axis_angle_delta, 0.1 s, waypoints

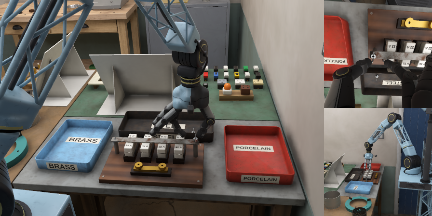R 584 -336 91, 0 0 -100, -6 100 0, 34, tips 0 -30 176, 30 125 157, 0 27 178, -30 125 157. Camera -278 -450 686, 84 20 -50, 20 -98 -6

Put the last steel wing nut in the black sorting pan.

position: 0.1 0.0 -0.1; rotation: -0.40 -0.85 0.33 0.4; gripper: 3.4; thumb: 0.0 -0.1 0.0; index: 0.0 0.0 0.0; middle: 0.0 0.1 0.0; ring: 0.0 0.0 0.0
